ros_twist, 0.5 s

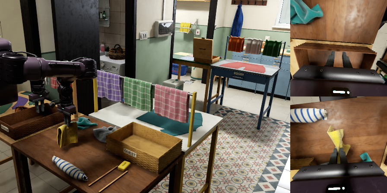R 429 -23 161, 0 0 -100, -2 100 0, 8. L 447 290 154, 0 1 -100, -100 -1 0, 24. Base. Camera -387 -1185 839, 75 56 -34, 61 -79 3

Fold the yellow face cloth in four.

right_twist: {linear: {x: 0.001, y: -0.145, z: 0.004}, angular: {x: 0.00, y: 0.00, z: -0.02}}
right_gripper: {position: 0.004}
left_twist: {linear: {x: 0.000, y: -0.001, z: 0.000}, angular: {x: 0.00, y: 0.00, z: 0.00}}
left_gripper: {position: 0.024}
cmd_vel: {linear: {x: 0.000, y: 0.000}, angular: {z: 0.000}}
